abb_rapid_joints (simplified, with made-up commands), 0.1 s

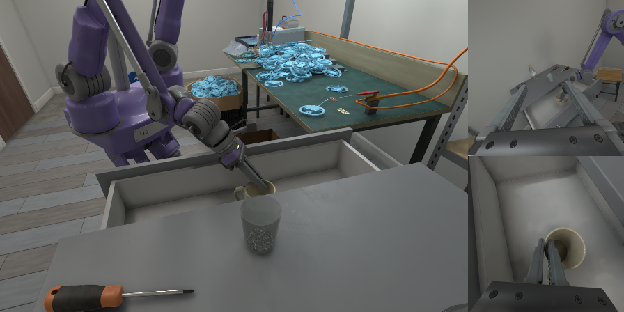R joints 2 33 146 19 49 148, 546 -137 777, 56 23 -79, 37 -93 0, 8. L joints 36 15 90 81 109 67, 461 248 1232, 26 -95 -18, -95 -22 -21, 80. Torso joints 289. Camera 767 -623 1226, -44 70 -56, 86 51 -4
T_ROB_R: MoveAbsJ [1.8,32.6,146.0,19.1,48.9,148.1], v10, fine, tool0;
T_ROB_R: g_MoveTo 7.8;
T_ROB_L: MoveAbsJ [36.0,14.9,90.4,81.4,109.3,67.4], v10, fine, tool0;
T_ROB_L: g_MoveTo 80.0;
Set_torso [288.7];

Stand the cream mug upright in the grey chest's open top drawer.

T_ROB_R: MoveAbsJ [1.9,33.1,146.3,19.5,49.0,147.4], v20, fine, tool0;
T_ROB_R: g_MoveTo 1.0;
